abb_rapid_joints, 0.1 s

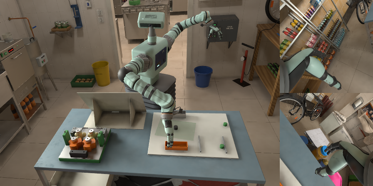R joints 85 99 -102 85 -133 68 -122, 449 -646 156, -6 -8 -100, 51 -86 4, 56, tips 13 5 104, 20 74 105, 5 74 105. L joints -30 92 62 111 123 -95 46, 359 471 330, 0 0 -100, -100 0 0, 81, tips 13 10 103, 18 -89 104, 3 -89 105. Torso joints 299. Base. Camera 829 -1432 1003, -48 70 -53, 85 51 -9
T_ROB_R: MoveAbsJ [85.0,98.8,-101.6,85.2,-132.6,67.9,-122.5], vmax, fine, tool0;
T_ROB_R: g_MoveTo 56.1;
T_ROB_R: Set_thumb [12.6,5.2,104.3];
T_ROB_R: Set_index [19.8,73.8,105.3];
T_ROB_R: Set_middle [5.4,74.0,105.3];
T_ROB_L: MoveAbsJ [-30.0,92.2,61.7,111.0,123.4,-95.1,45.8], vmax, fine, tool0;
T_ROB_L: g_MoveTo 80.6;
T_ROB_L: Set_thumb [12.7,10.3,103.3];
T_ROB_L: Set_index [17.8,-89.0,104.3];
T_ROB_L: Set_middle [3.4,-89.5,105.3];
Set_torso [298.6];
Set_base [0.0,0.0,0.0];

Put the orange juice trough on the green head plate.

T_ROB_R: MoveAbsJ [84.7,98.9,-101.4,86.1,-132.6,67.8,-120.9], vmax, fine, tool0;
T_ROB_R: g_MoveTo 56.5;
T_ROB_R: Set_thumb [12.8,4.9,104.3];
T_ROB_R: Set_index [19.8,74.0,105.3];
T_ROB_R: Set_middle [5.4,74.2,105.4];
T_ROB_L: Set_thumb [12.7,10.2,103.3];
Set_base [0.1,0.1,0.0];
